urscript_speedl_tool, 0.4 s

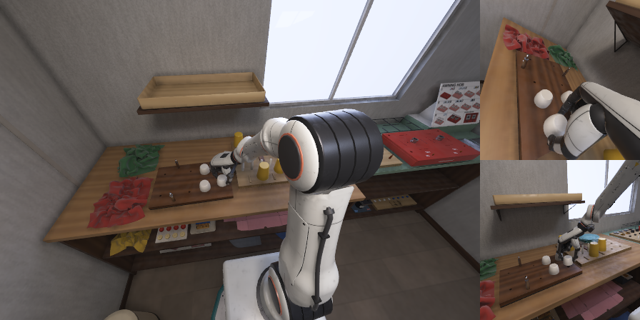R -94 662 528, -2 100 2, -85 -3 53, 30, tips 22 31 176, 22 100 178, 9 64 89, -15 61 79, -31 59 72. Base. Head -8 45. Camera 1590, 0 70 71, 100 0 0

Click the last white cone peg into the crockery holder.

speedl(in_tool([0.001, -0.005, 0.018, -0.02, -0.01, 0.00]), a=5)
rq_move(227)
set_thumb([0.000, 0.000, 0.000])
set_index([0.000, 0.000, 0.000])
set_middle([0.000, 0.000, 0.000])
set_ring([0.000, 0.000, 0.000])
set_little([0.000, 0.000, 0.000])
set_base([0.000, 0.000, 0.000])
set_head([0.00, 0.00])
